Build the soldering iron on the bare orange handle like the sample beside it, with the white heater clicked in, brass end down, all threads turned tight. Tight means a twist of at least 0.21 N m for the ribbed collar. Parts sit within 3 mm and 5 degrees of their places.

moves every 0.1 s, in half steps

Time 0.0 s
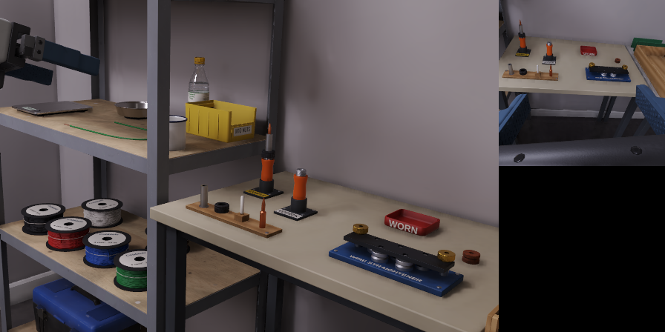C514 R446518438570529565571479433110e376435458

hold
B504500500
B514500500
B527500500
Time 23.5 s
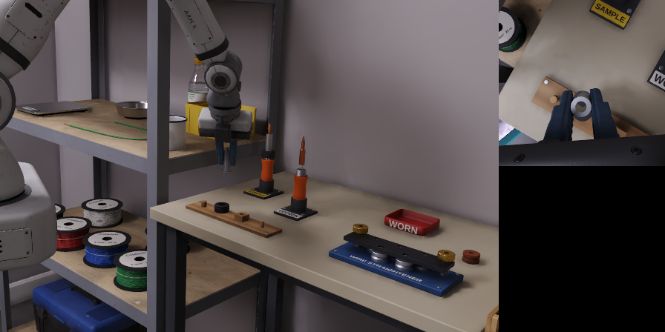C514 R495579571505592540599500486016e442455513

R594442489500510500500
R594442489500510500500
R593444491500512500500
R591442490500512500500
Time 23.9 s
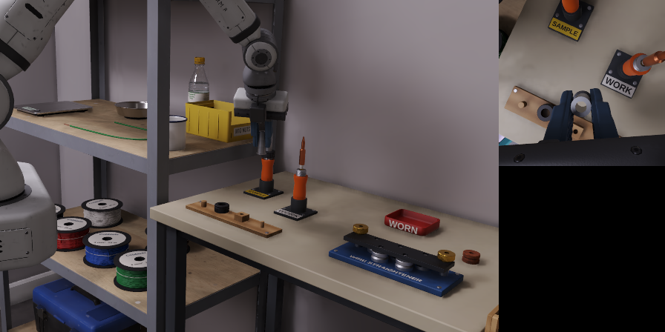C514 R514567569508592539598500479016e446456510

R589444490501510498500
R583448491501508498500
R564460494500506500500
R542472496500504500500
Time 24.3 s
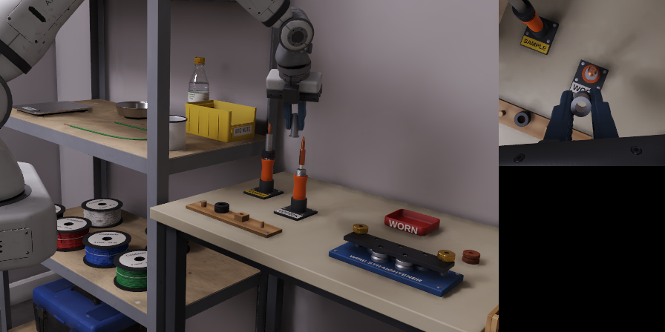C514 R530557567510592538596501473016e451459508

R521488498
hold
hold
hold
hold
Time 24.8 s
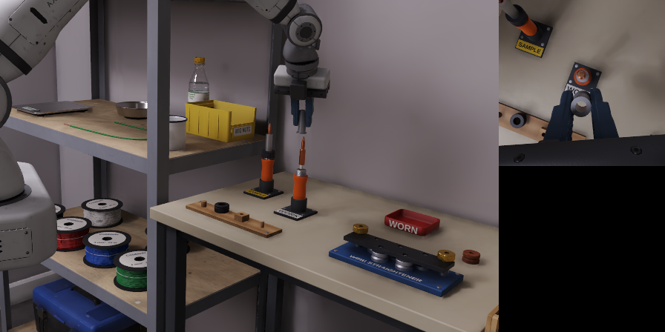C514 R533555567511592538596500472016e452460508

R506500522
R511502543
R513518544
R506536529
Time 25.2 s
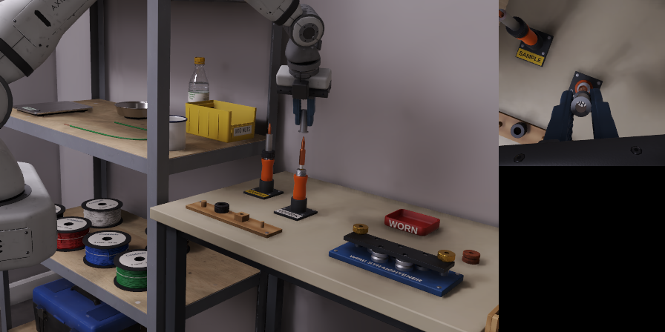C514 R535556573511592538596500472016e454463511

R503552512
R502562504
R500572500
R498570499
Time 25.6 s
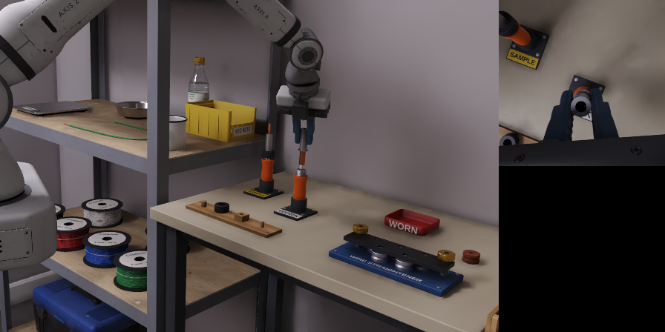C514 R536569575511592538596500472017e459468514

R498558499
R500540500
R500522500
R500512500
